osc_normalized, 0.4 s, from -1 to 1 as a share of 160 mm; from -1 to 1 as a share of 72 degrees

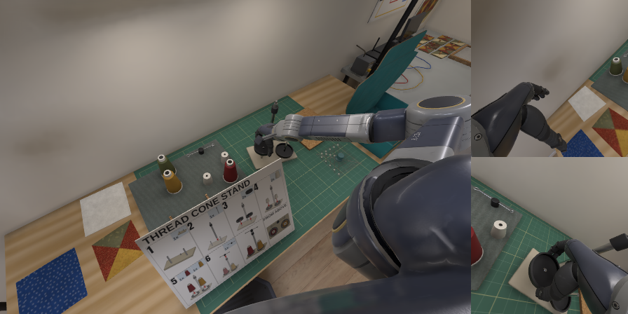R 528 -337 95, 0 -1 -100, 100 0 0, 72, tips 15 4 124, 23 91 125, 6 90 125, -10 43 56, -22 41 51. L 443 380 371, 0 0 -100, -100 0 0, 96, tips 15 12 123, 21 -106 124, 4 -106 125, -13 -107 122, -28 -104 102. Base. Head -23 54. Camera 100 -28 737, 54 -23 -81, -39 -92 0

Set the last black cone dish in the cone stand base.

[0.001, 0.002, -0.029, 0.000, 0.000, 0.000, -0.18, 0.000, 0.000, 0.000, 0.000, 0.000, 0.000, 0.000, 0.000, 0.000, 0.000, 0.000, 0.000, 0.000, 0.000, 0.000, 0.000, 0.000, 0.000, 0.000, 0.000, 0.000, -1.00, 0.000, 0.000, 0.000, 0.000, 0.000, 0.000, 0.000, 0.000, 0.000, 0.000, 0.000, 0.000, 0.000, 0.000, 0.000, 0.000, 0.000, 0.000, 0.000, 0.000]
